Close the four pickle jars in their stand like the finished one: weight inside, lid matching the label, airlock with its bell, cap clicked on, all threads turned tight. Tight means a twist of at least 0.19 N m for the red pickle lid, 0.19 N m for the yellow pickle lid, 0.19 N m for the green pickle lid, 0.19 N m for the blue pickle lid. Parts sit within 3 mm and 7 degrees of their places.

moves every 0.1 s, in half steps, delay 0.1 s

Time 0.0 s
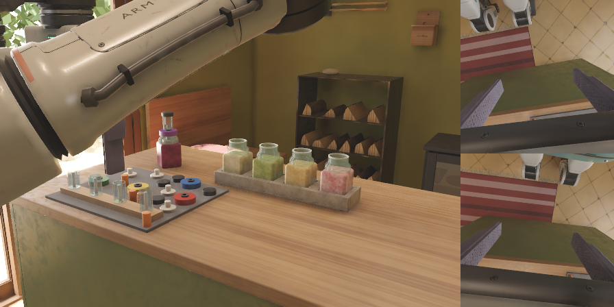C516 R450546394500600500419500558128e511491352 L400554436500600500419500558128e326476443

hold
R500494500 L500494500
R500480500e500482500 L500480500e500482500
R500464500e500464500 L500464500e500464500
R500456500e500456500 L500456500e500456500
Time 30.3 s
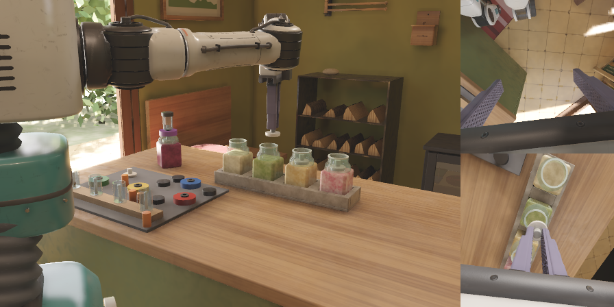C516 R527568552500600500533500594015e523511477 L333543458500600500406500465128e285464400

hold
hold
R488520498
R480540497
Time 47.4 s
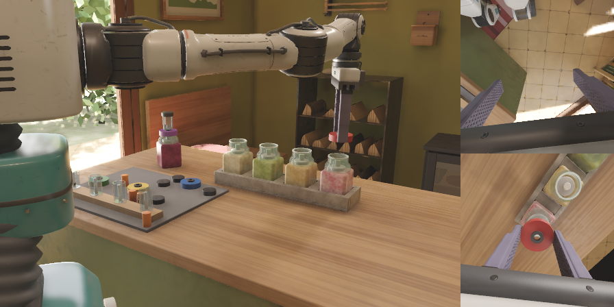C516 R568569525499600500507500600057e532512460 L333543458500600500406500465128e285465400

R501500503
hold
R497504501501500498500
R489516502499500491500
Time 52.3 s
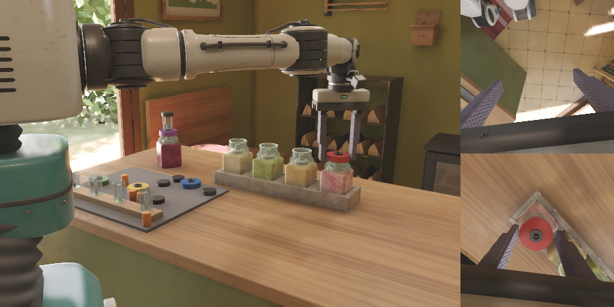C516 R566583526500600500400500491067e532512458 L333543458500600500406500465128e285465400

R500500500500454500500
R500500500500414500500
R500500500500396500500
R500500500500392500500e499508502 Le500498500
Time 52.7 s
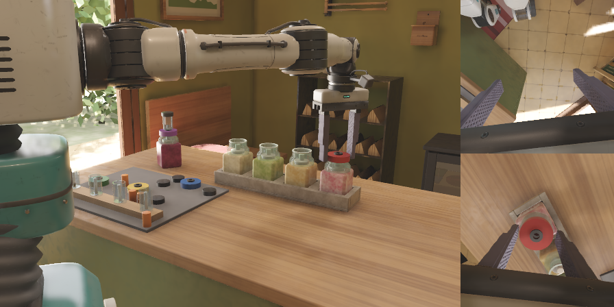C516 R566582526500600500409500458067e532512458 L333543458500600500406500465128e285465400

R500500500500392500500
R500498500500392500500
R501500498498392499500
R500500500500392500500
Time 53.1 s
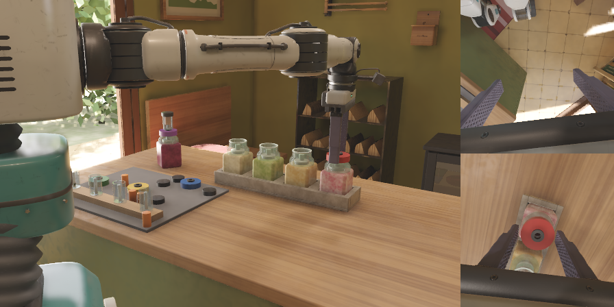C516 R566582525500600500469500405067e532513458 L333543458500600500406500465128e285465400

R500500500500390500500
R500500500501390498500
R500500500500392500500
R500500500500392500500
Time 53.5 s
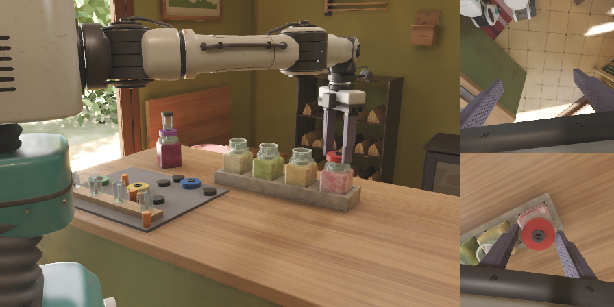C516 R566582526500600500549500413067e532512458 L333543458500600500406500465128e285465400

R500500500500392500500
R500498500500392500500
R500498500500392500500
R500500500500400500500e500506500 Le500498500
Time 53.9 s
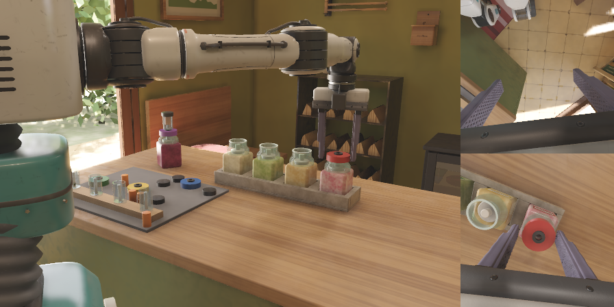C516 R566582525500600500597500477067e532512458 L333543458500600500406500465128e285465400

R500500500500438500500
R499500502500478500500
hold
R500500500500500500479
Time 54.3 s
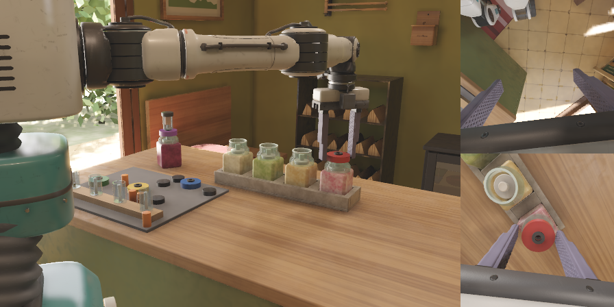C516 R566582526500600500597500525067e532513458 L333543458500600500406500465128e285464400

hold
hold
hold
hold
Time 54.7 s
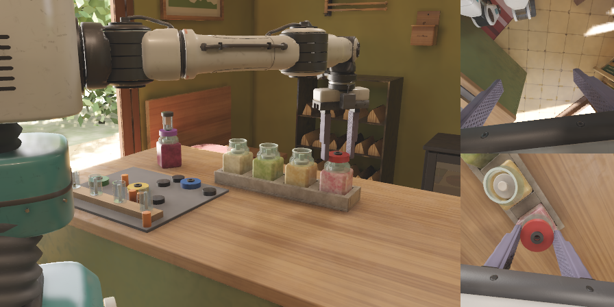C516 R566582526500600500597500525057e532513458 L333543458500600500406500465128e285464400

hold
R498500499500508500500
R498500499500544500500
R498500499499584502500
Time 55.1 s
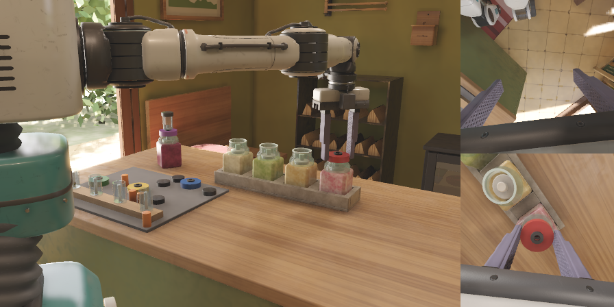C516 R566582526501600500598499519057e532513458 L333543458500600500406500465128e285464400

R498502499499602502500
R498502499500604500500
R496502499500604500500
R496502501499606502500
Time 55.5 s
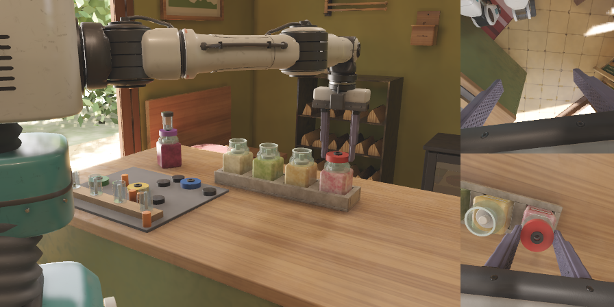C516 R567582525501600500585500447057e532512458 L333543458500600500406500465128e285464400

R496502501499606502500
R496502501499606502500
R496502501499604502500
R495502502499598502500e502504501
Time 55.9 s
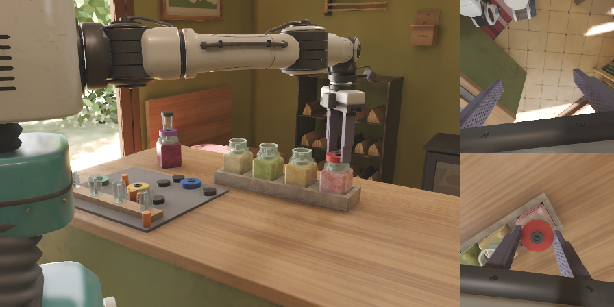C516 R567582525501600500522500402057e532512458 L333543458500600500406500465128e285464400

R495500502499564502500
R497500501500528500500
R499500502
hold
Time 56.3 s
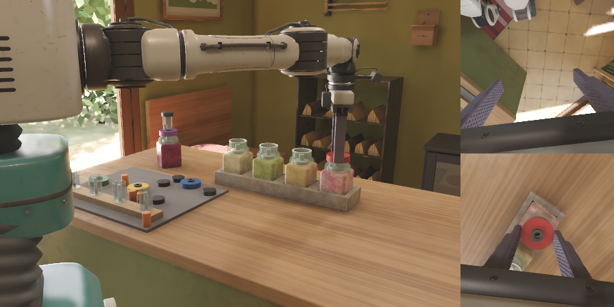C516 R566582525500600500487500401057e532512459 L333543458500600500406500465128e285465400

R499500502502506501521
hold
hold
hold
hold
